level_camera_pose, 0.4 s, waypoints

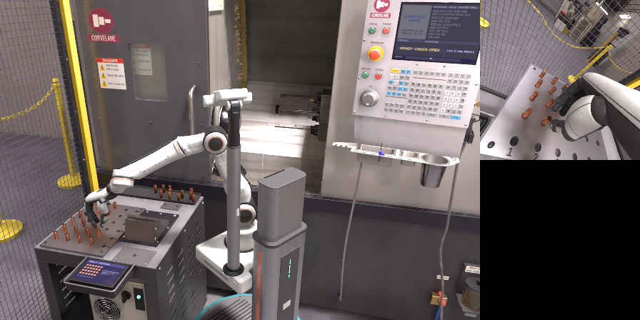R -627 930 1423, -8 100 5, -91 -9 40, 17, tips 21 47 177, 34 85 178, 9 87 178, -15 60 81, -32 58 74. Base. Camera 1863, 0 40 92, 100 -1 0
R343732606492600505409491540017t500500500i500500500m500500500r500500500l500500500 B500500500

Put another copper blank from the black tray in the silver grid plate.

R357729641494600506418492557018t500498500i500501500m500499500r501497511l502497511
